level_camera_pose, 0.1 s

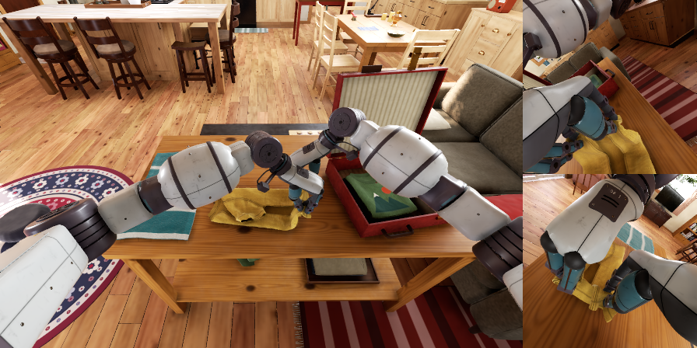R 143 570 528, 9 100 -1, -99 9 6, 0, tips 21 46 154, 31 67 155, 5 66 156. L 137 569 425, 9 100 0, -100 9 4, 0, tips 21 -46 154, 32 -66 155, 5 -63 154. Base. Head 0 45. Camera 1449, 0 71 71, 100 0 0
R536642382509600499401509506000t500500500i500500500m500500500 L534642356509600500400509504000t500500500i500500500m500500500 B500500500 E500500

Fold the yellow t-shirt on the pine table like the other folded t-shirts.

R531639382511599499401511505000t505540482i497475488m502487493 L529639356511599500401511504000t505463483i496525488m501510494
